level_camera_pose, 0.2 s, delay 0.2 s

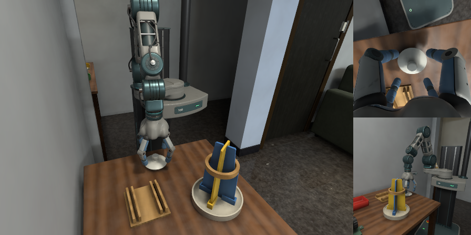R -71 478 610, 0 100 0, 84 0 -54, 96, tips 0 -56 157, 59 0 158, 0 59 158, -59 0 158. Base. Camera 535, 1 46 89, 100 -3 0
R482620403500600500584500446096t500500500i500500500m500500500r500500500 B500500500

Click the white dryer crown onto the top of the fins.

R482622403500600500584500446066t500513500i481500500m500481500r519500500
